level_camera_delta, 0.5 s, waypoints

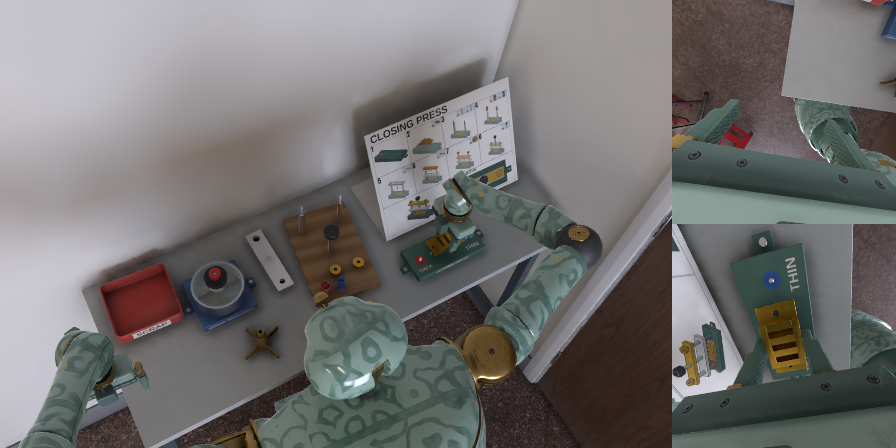R 325 1492 896, 0 100 0, 49 0 -87, 44. L -380 1328 436, 0 100 0, 91 0 42, 110. Base. Camera 1559, 3 85 53, 100 -3 0

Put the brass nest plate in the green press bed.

R500520500500500500490 L499501499500500500500 B500500500
